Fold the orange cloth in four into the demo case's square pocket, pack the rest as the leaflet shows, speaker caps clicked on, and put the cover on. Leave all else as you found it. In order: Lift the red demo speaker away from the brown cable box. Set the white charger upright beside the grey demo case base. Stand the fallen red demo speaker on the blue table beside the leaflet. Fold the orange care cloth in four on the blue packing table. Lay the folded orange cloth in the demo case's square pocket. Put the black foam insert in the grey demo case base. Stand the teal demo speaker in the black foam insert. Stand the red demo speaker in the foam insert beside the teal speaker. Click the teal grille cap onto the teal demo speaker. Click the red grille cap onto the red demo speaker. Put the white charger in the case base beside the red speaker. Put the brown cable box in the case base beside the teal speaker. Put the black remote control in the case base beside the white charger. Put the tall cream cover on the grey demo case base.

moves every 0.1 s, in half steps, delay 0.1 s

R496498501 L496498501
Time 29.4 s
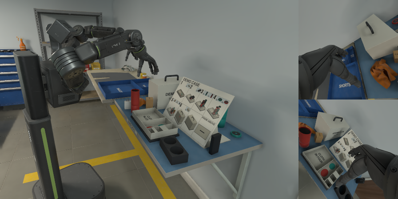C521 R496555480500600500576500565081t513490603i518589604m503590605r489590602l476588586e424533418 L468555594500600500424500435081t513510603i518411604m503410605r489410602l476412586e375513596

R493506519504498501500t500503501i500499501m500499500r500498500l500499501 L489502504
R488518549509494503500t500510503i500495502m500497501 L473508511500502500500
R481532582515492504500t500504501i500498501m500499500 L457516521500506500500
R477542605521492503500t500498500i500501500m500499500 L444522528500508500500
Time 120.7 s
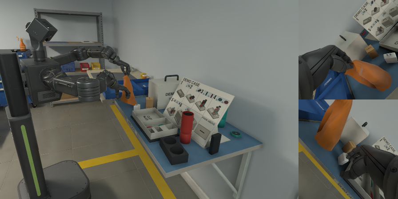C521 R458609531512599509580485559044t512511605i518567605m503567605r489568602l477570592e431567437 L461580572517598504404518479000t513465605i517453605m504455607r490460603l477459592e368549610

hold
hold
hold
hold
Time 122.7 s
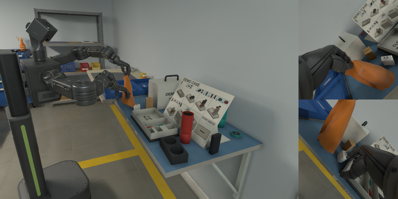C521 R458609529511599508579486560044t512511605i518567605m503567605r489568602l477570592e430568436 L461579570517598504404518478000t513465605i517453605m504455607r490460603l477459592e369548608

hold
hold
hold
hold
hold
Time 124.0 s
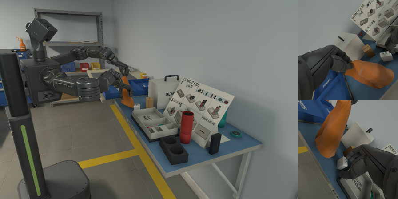C521 R464607538509599509564487576044t512511605i518567605m503567605r489568602l477570592e434564442 L456582575518598503403518485000t513465605i517453605m504455607r490460603l477459592e364550617

R540498542500454498500e524472536 L464518528500516500500
R538500542500452498500 L465516530500514500500
R533502541498452498500 L465518530500514500500
R531506541498452498500 L465518530500514500500e466512536
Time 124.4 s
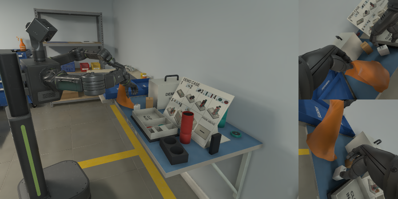C521 R471607545507599511540487591044t512511605i518567605m503567605r489568602l477570592e439559449 L450586580518598501402518495000t513465605i517453605m504455607r490460603l477459592e358553624

R527508540496454501500 L466516528500514500500
R523512543496454501500 L468514526500514502500
R520516543494454501500 L477510518
R516522546494452501500
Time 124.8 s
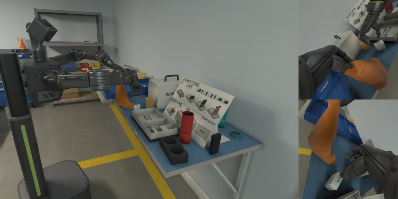C521 R476609552504599510517490598044t512511605i518567605m503567605r489568602l477570592e442558457 L445588584518598500402518502000t513465605i517453605m504455607r490460603l477459592e353555629

R510528545492452501500
R506536546492454501500
R502544546490454500500
R499550545490456500500e519526590
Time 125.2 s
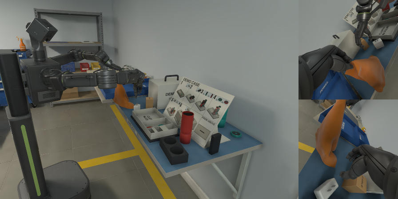C521 R479615560500600505485495599044t512511605i518567605m503567605r489568602l477570592e448562473 L444589585517598500402517504000t513465605i517453605m504455607r490460603l477459592e352555630

R496550535492460499500e513524579
R496544523496468499500
R496528511498480498500
hold
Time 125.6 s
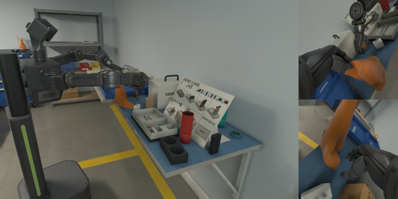C521 R478622566499600501465499594044t512511605i518567605m503567605r489568602l477570592e450565483 L444589585517598500402517504000t513465605i517453605m504455607r490460603l477459592e352555630

hold
hold
hold
hold
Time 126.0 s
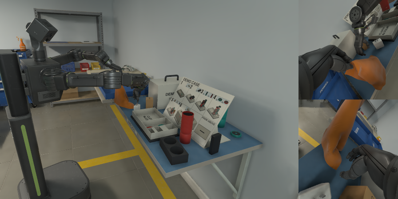C521 R478624566500600500461500592044t512511605i518567605m503567605r489568602l477570592e450566485 L444589585517598500402517504000t513465605i517453605m504455607r490460603l477459592e352555630

hold
hold
hold
hold
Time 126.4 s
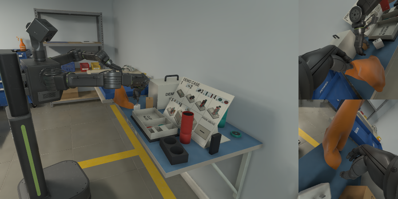C521 R478624566500600500461500592044t512511605i518567605m503567605r489568602l477570592e450566485 L444589585517598500402517504000t513465605i517453605m504455607r490460603l477459592e352555630

hold
hold
hold
R476510502500504498500
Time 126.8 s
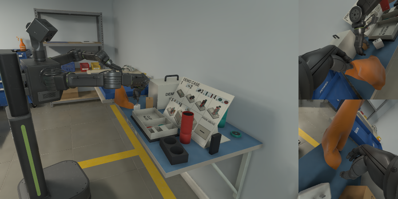C521 R478624566500600500461500592044t512511605i518567605m503567605r489568602l477570592e450566485 L444589585517598500402517504000t513465605i517453605m504455607r490460603l477459592e352555630

R458524503500506498500
R456542501498506498500
R470552501500504500500
R486560500500502500500
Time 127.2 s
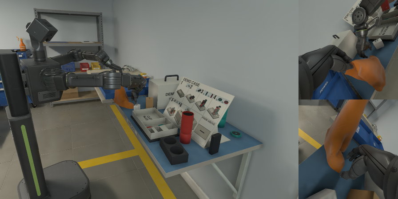C521 R474628566501600500464500593044t512511605i518567605m503567605r489568602l477570592e450566482 L444589585517598500402517504000t513465605i517453605m504455607r490460603l477459592e352555630

R494556501
R496538501
hold
hold
